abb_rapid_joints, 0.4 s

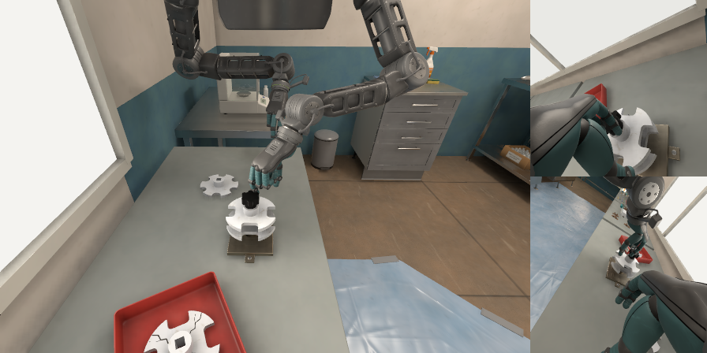R joints -38 11 -70 118 -69 -93 89, 83 11 1055, 0 0 -100, 89 -45 0, 72, tips 15 3 125, 23 90 126, 7 91 125, -10 40 66. L joints 32 22 -79 101 25 -51 17, 353 -90 1018, 0 -1 -100, -47 88 -1, 32, tips 15 -13 124, 18 -76 125, 7 -43 74, -10 -40 66. Torso joints 646. Base. Camera 873 -196 1407, -82 16 -55, 19 98 0
T_ROB_R: MoveAbsJ [-38.3,10.7,-69.6,118.0,-69.1,-93.0,89.0], vmax, fine, tool0;
T_ROB_R: g_MoveTo 72.1;
T_ROB_R: Set_thumb [15.4,3.3,124.5];
T_ROB_R: Set_index [23.4,90.1,125.7];
T_ROB_R: Set_middle [6.7,90.6,125.1];
T_ROB_R: Set_ring [-9.8,40.2,65.9];
T_ROB_L: MoveAbsJ [32.0,22.3,-78.9,101.2,25.2,-50.6,17.2], vmax, fine, tool0;
T_ROB_L: g_MoveTo 31.7;
T_ROB_L: Set_thumb [14.6,-12.9,123.9];
T_ROB_L: Set_index [18.4,-75.9,125.5];
T_ROB_L: Set_middle [6.5,-43.4,73.8];
T_ROB_L: Set_ring [-10.0,-40.4,65.8];
Set_torso [645.7];
Set_base [0.0,0.0,0.0];

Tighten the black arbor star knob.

T_ROB_R: MoveAbsJ [-38.3,10.6,-69.6,117.9,-69.2,-93.1,88.9], vmax, fine, tool0;
T_ROB_R: g_MoveTo 72.2;
T_ROB_R: Set_thumb [15.4,3.4,124.6];
T_ROB_R: Set_index [23.3,90.0,125.8];
T_ROB_R: Set_middle [6.7,90.8,125.1];
T_ROB_L: MoveAbsJ [35.3,21.8,-77.2,98.8,30.0,-50.8,14.6], vmax, fine, tool0;
T_ROB_L: g_MoveTo 34.6;
T_ROB_L: Set_thumb [15.1,-12.6,123.9];
T_ROB_L: Set_index [13.8,-82.8,125.2];
T_ROB_L: Set_middle [6.5,-43.7,73.6];
T_ROB_L: Set_ring [-10.0,-40.4,65.9];
Set_base [0.2,0.0,0.0];
